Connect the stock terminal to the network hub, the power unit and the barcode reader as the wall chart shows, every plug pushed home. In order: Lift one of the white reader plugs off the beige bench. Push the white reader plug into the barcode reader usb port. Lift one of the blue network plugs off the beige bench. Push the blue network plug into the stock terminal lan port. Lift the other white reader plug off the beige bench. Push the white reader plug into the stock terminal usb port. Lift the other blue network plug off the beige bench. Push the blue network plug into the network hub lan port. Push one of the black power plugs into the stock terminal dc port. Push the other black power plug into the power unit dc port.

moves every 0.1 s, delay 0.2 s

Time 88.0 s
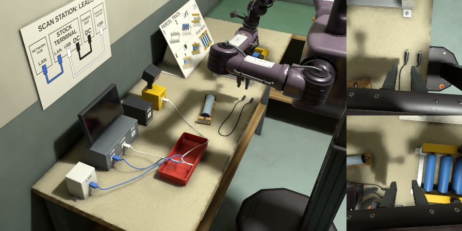C539 R581703621475597507527500596031e664631647 L586735590511597523588501453027e546650509

L506523503
L505521503
L504519502e505508508
L504516503
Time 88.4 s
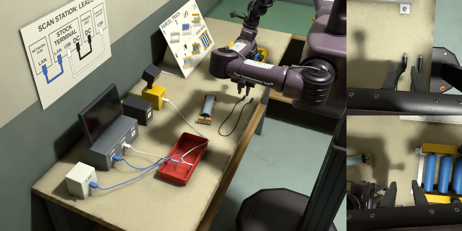C539 R581703621475597507527500596031e664631647 L588745592513597522588500452027e548656512

L502513502
L501507500
hold
hold
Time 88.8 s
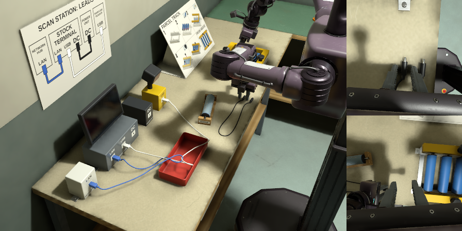C539 R581703621475597507527500596031e664631647 L589752593513597522588500452027e550660515

L501499499500500500473
hold
hold
hold
hold
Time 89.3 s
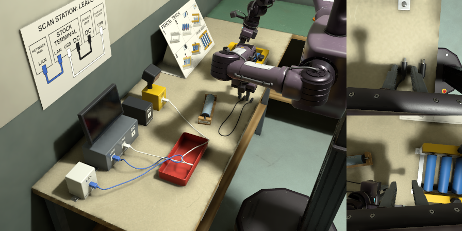C539 R581703621475597507527500596031e664631647 L589752593513597522588500452027e550660515

hold
hold
hold
L500485499501499500500
L500470498501498500500
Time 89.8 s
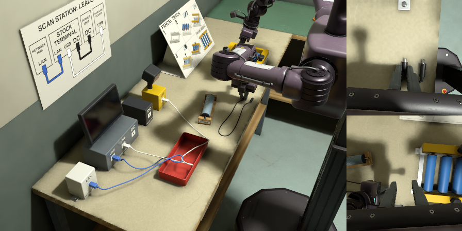C539 R581703621475597507527500596031e664631647 L589752593513597522588500452010e550660515

L500458498500498500500
L499450496499497500500
R501499499 L494450490499494500500e495474490
L488455482500491500500e490476479
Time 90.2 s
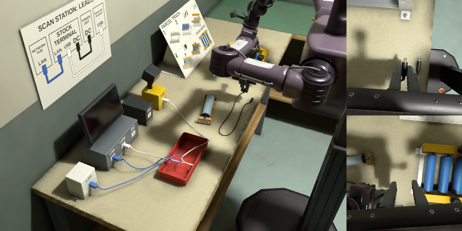C539 R581703621475597507527500596031e664631647 L589738593512596524589500455010e548655513

L480467470500488500500e486481468
L473480461500486500500e486480460
L470488457500484500500e487485455
L470494456500484500500e489495454
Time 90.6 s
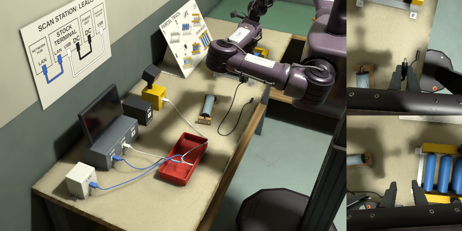C539 R581703621475597507527500596031e664631647 L582721584508597525595500469010e544644504

L470496456500484500500e491499451
L469496456499485500500
L469496456499485500500
L469496456500484500500e504492450
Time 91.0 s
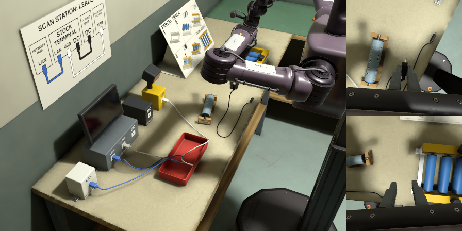C539 R581703621475597507527500596031e664631647 L568718564501596527600500494010e539640482

L467497457500484500500e508490451
L465497459500484500500e510498455
L462499463500483499500
L458501467499483500500
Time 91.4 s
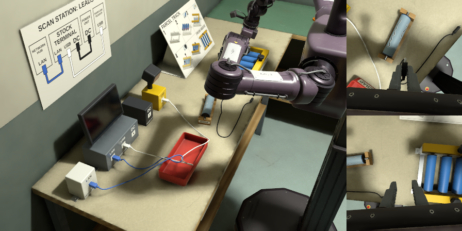C539 R581703621475597507527500596031e664631647 L553717545495596526598500518010e540638459

L454503471499483500500
L452503476500482500500
L452504479500482501500
L451505481500483501500e502500496
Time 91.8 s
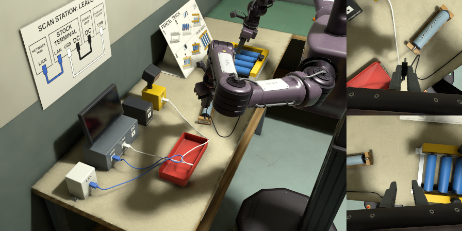C539 R581703621475597507527500596031e664631647 L534717532490597524590499543010e545641444

L450505482500483501500e500500500
L450504483500483501500
L450505482500483500500
L450505482500483500500
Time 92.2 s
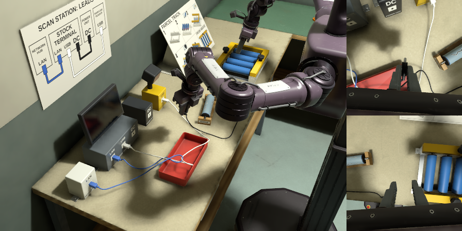C539 R581703621475597507527500596031e664631647 L509720522483597519573499568010e546643441

L451505482500483501500
L453506484500483501500
L458514487500486501500
L466522492499490501500e491506523
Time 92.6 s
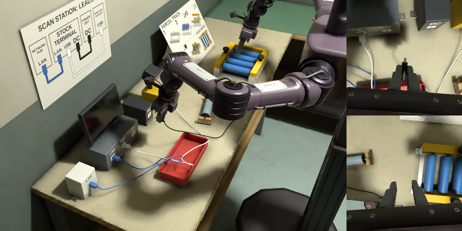C539 R580703621475597507527500596031e664631647 L489723516479597515556499583010e544644443

L477528498499494501500
L486530503
L492530504
L494526503
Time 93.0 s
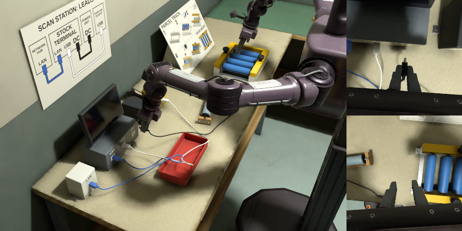C539 R580703621475597507527500596031e664631647 L475733513477597511544500590010e541647452

L497515502
hold
hold
hold
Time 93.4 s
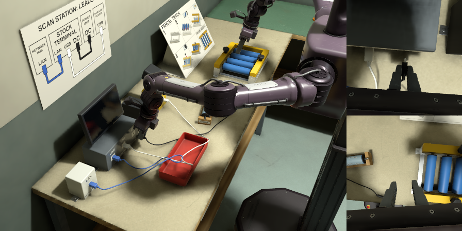C539 R580703621475597507527500596031e664631647 L472743514477597511544500590010e539653456

hold
hold
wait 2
L502499500
hold
